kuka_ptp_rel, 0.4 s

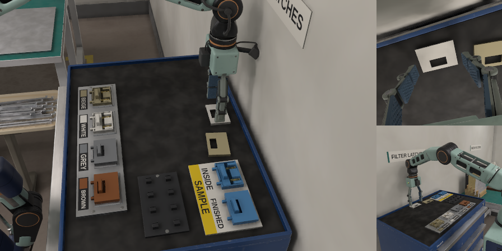R joints -5 61 -20 49 18 73 -9, 695 -36 42, -2 0 -100, -2 -100 0, 87. Torso joints 434. Camera 454 -837 716, 15 73 -67, 98 -18 2

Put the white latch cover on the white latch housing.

PTP_REL {A1 0.22, A2 1.40, A3 0.12, A4 -2.51, A5 0.13, A6 0.86, A7 0.78}
